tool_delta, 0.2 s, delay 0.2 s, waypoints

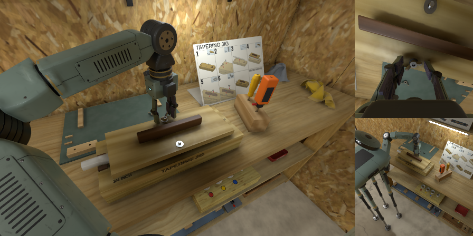R -46 342 408, 0 100 1, -76 0 -65, 50. Base. Camera 477, 0 66 75, 100 0 0

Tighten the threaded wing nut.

R501501500500500444500 B500500500
